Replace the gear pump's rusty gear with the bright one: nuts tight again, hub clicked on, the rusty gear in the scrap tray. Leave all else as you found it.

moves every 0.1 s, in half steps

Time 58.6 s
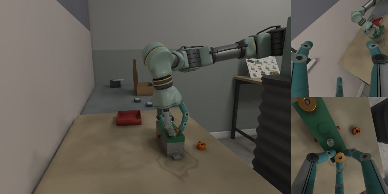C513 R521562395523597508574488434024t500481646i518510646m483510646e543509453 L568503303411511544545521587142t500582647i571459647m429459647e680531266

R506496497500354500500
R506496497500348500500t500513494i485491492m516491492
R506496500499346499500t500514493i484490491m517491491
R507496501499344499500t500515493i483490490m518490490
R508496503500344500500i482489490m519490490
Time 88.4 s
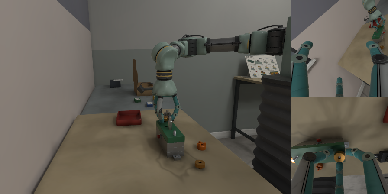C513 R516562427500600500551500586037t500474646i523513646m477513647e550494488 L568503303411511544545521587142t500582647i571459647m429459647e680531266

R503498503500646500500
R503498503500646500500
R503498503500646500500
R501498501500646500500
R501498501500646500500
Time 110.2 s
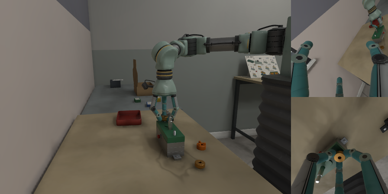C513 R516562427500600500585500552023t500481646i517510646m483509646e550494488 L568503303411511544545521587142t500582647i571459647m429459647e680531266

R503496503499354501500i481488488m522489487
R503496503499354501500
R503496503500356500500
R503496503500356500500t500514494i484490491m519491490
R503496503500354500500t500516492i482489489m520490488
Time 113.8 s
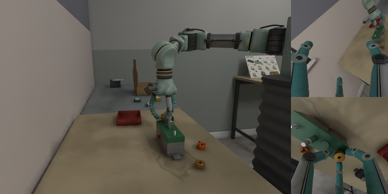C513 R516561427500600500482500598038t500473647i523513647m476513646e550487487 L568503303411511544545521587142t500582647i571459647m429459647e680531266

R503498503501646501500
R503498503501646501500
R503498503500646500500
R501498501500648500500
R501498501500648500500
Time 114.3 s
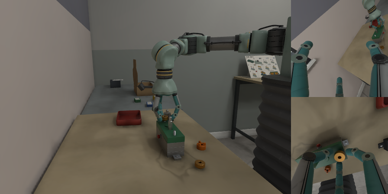C513 R516561427500600500574500568038t500473647i523513647m476513646e550492488 L568503303411511544545521587142t500582647i571459647m429459647e680531266

R501498501500648500500
R501498501500646500500
R503498503500646500500
R503498503500646500500
R503498503500646500500
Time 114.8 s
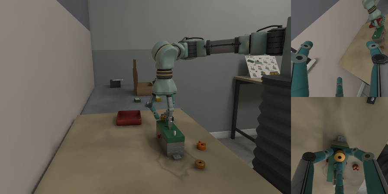C513 R516561427500600500596500474038t500473647i523513647m476513646e550498489 L568503303411511544545521587142t500582647i571459647m429459647e680531266

R501498501500646500500
R501498501500646500500
R501498501500646500500
R501498501500646500500
R501498501500646500500
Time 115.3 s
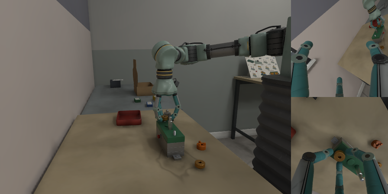C513 R516561427500600500529500404038t500473647i523513647m476513646e551504488 L568503303411511544545521587142t500582647i571459647m429459647e680531266

R501498501500646500500
R503498503500644500500
R503498503500628500500
R503498503500606500500
R501498501500570500500
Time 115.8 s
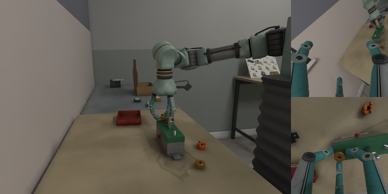C513 R516561427500600500444500417038t500473647i523513647m476513646e552510488 L568503303411511544545521587142t500582647i571459647m429459647e680531266

hold
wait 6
R503498503
hold
hold
Rt500505500i496497500m504498500
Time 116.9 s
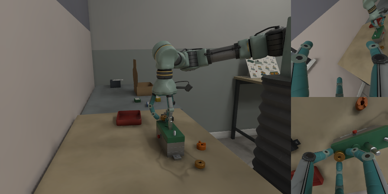C513 R516561427500600500436500423038t500473647i523513647m476513646e552511487 L568503303411511544545521587142t500582647i571459647m429459647e680531266

R501498501500498500500
Rt500505500i495497500m504498500
R501498501500496500500t500505500i495498500m504498500
R501498501500496500500t500501500i499500500m504498500
R501498501500494500500m504498500
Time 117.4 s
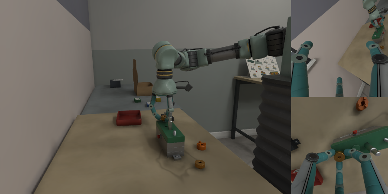C513 R516561427500600500437500422027t500478647i519511647m481511647e552511487 L568503303411511544545521587142t500582647i571459647m429459647e680531266

R501498501500484500500t500507497i491495496m507496497
R503498503500466500500t500513495i484490492m513493493
R503498503500430500500t500514494i483490491m515492492
R503496503500396500500
R501496501500370500500
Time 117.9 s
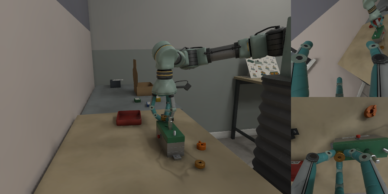C513 R516561427500600500464500407024t500480646i517510647m482510646e551509488 L568503303411511544545521587142t500582647i571459647m429459647e680531266

R501496501500360500500i485490492
R501496501500356500500
R501496501499356501500
R501496501497354500500
R501496501499354499500
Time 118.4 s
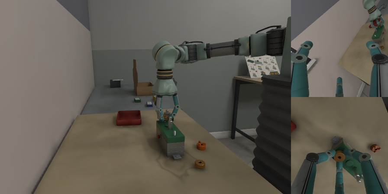C513 R516561427500600500558500418024t500480646i517510646m482510646e551502489 L568503303411511544545521587142t500582647i571459647m429459647e680531266

R501496501500354500500
R501496501500354500500
R501494501499354501500
R501494501500354500500
R501494501500354500500
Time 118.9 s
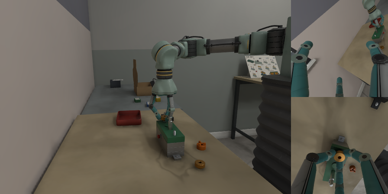C513 R516561427500600500600500505024t500480646i517510647m482510646e550495488 L568503303411511544545521587142t500582647i571459647m429459647e680531266

R501494501500354500500
R501494501499354501500t500514493i483488490m517491490
R503494503499354501500t500515493i481487489m519489489
R503494503499354501500t500517492i479486487m521488487
R501494501500354500500
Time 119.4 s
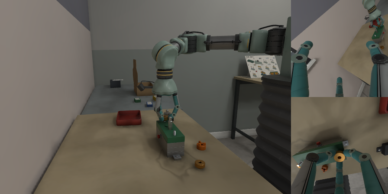C513 R516561427500600500549500587024t500480646i517510646m483510646e550490488 L568503303411511544545521587142t500582647i571459647m429459647e680531266

R501494501500354500500
R501494501500356500500
R501494501500354500500
R501494501500354500500
R501492501500354500500
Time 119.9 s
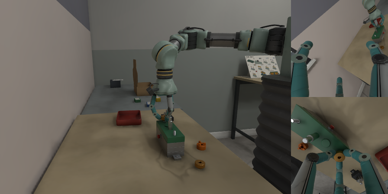C513 R516561427500600500453500588024t500480646i517510646m483510646e550485487 L568503303411511544545521587142t500582647i571459647m429459647e680531266

R501492501500354500500
R503494503500354500500
R503498503499358499500
R503498503499372499500i478488487m519488488
R501498501500394500500
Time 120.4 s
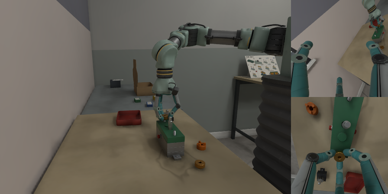C513 R516560427500600500401500511023t500480646i518509646m484510646e550481486 L568503303411511544545521587142t500582647i571459647m429459647e680531266

R501496501500430500500
hold
R503498503500486500500t500514493i481490489m515489491
Rt500512495i484492492m512491493
hold
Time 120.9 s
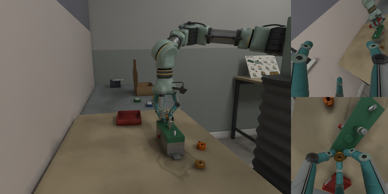C513 R516560427500600500402500480024t500480646i518509647m483510646e550480485 L568503303411511544545521587142t500582647i571459647m429459647e680531266

Rm513491493
R501488501
R501472501
R497462506500510500500
R493464513500528500500
